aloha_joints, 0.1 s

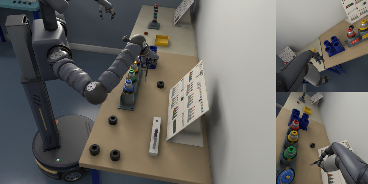R joints 103 70 -78 108 95 -75 10, 512 -294 255, 0 0 -100, 87 50 0, 0, tips 15 37 124, 16 57 126, 7 45 64, -10 43 57, -22 42 51. L joints -31 102 66 123 100 -80 31, 419 300 303, 0 0 -100, -96 26 0, 46, tips 15 -16 124, 24 -77 125, 6 -78 125, -10 -40 66, -21 -39 59. Torso joints 601. Base. Camera 108 -1230 937, 28 71 -65, 95 -31 6
[-0.537, 1.787, 1.157, 2.148, 1.748, -1.401, 0.546, 0.48, 0.015, -0.016, 0.124, 0.024, -0.077, 0.125, 0.006, -0.078, 0.125, -0.010, -0.040, 0.066, -0.021, -0.039, 0.059, 1.790, 1.227, -1.362, 1.882, 1.661, -1.303, 0.176, 0.00, 0.015, 0.037, 0.124, 0.016, 0.057, 0.126, 0.007, 0.045, 0.064, -0.010, 0.043, 0.057, -0.022, 0.042, 0.051, 0.601, 0.000, 0.000, 0.000]

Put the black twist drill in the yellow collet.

[-0.537, 1.786, 1.158, 2.149, 1.748, -1.402, 0.546, 0.49, 0.015, -0.016, 0.124, 0.024, -0.077, 0.125, 0.006, -0.078, 0.125, -0.010, -0.040, 0.066, -0.021, -0.039, 0.059, 1.827, 1.126, -1.348, 1.914, 1.636, -1.340, 0.317, 0.00, 0.017, 0.048, 0.120, 0.018, 0.046, 0.122, 0.007, 0.045, 0.063, -0.010, 0.043, 0.057, -0.022, 0.042, 0.052, 0.601, 0.000, 0.000, 0.000]
